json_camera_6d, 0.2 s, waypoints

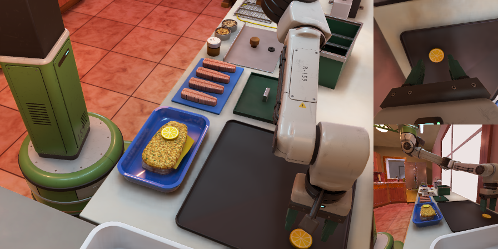R 234 198 736, 0 72 69, -94 -24 24, 58. Base. Camera 1559, 0 -72 -69
{"arm": {"position": [0.234, 0.198, 0.736], "rotation": [-0.343, 0.651, -0.677, -0.939, -0.242, 0.244], "gripper": 0.058}, "base": [0.000, 0.000, 0.000]}

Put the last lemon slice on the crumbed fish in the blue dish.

{"arm": {"position": [0.233, 0.206, 0.746], "rotation": [-0.343, 0.651, -0.677, -0.939, -0.242, 0.244], "gripper": 0.058}, "base": [0.000, 0.000, 0.000]}
